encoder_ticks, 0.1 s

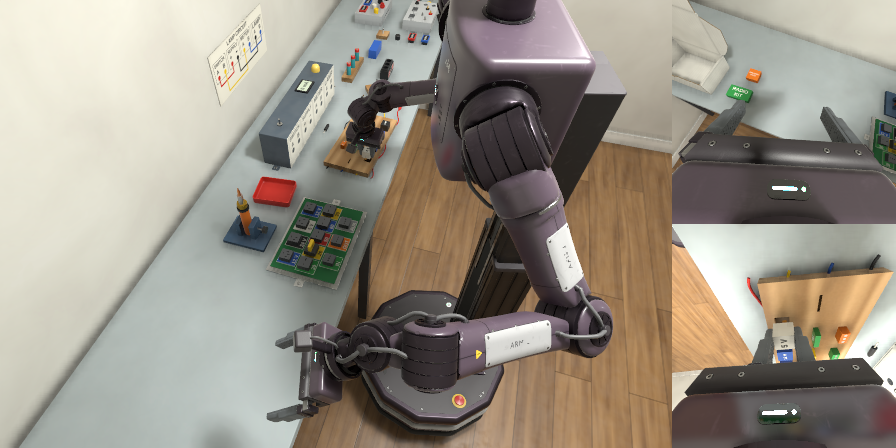R joints -28 20 14 102 -40 -78 144, 265 -406 54, -9 -27 -96, 94 -33 0, 27. L joints -34 25 53 126 -64 -26 -121, 397 455 322, 75 2 -66, 4 -100 1, 110. Torso joints 919. Base. Camera 269 721 1051, 6 -63 -77, -100 -6 -3
1726,2272,2211,3206,1591,1158,3682,27,1663,2335,2646,3483,1315,1748,675,110,919,0,0,2048

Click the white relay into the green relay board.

1714,2270,2214,3278,1539,1132,3628,16,1664,2336,2645,3482,1315,1748,675,110,919,0,0,2048
